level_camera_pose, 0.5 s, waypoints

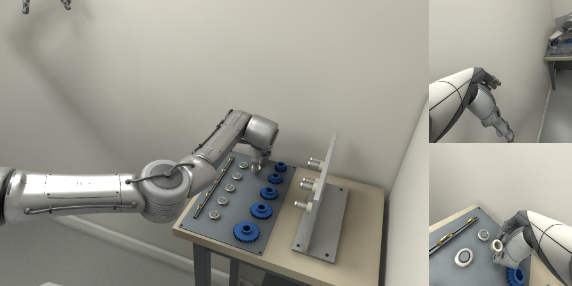R 135 737 904, -1 100 0, 24 0 97, 30, tips 15 27 134, 25 74 135, 6 73 135, -11 43 71. L -526 308 1159, 0 100 0, -87 0 -50, 104, tips 9 10 133, 25 -112 135, 6 -113 135, -11 -113 131. Base. Camera 758, 0 58 81, 100 0 0
R534684476499600500524500597030t500500500i500500500m500500500r500500500 L369577540500600500413500450104t500500500i500500500m500500500r500500500 B500500500

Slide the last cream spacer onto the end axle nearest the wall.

R534685476499600500524500597008t501519496i499490498m500491497r500500497 L369577539
